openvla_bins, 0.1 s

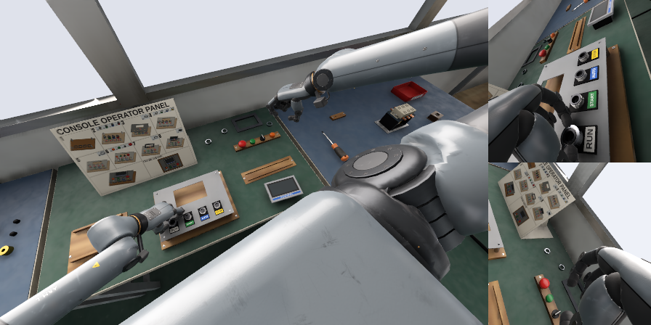R 132 -155 604, 0 53 85, -84 -45 29, 19, tips 17 22 108, 26 70 109, 6 44 75, -13 40 66. L -260 216 645, -1 53 85, -57 70 -44, 12, tips 16 -26 108, 26 -65 109, 6 -44 67, -13 -40 59. Base. Head -33 57. Camera 715, 0 -54 -84

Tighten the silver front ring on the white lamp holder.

128 128 128 128 128 128 49 128 128 128 128 128 128 128 128 128 128 128 128 127 127 127 127 140 150 0 128 129 128 128 128 129 128 128 127 128 128 128 128 128 128 128 128
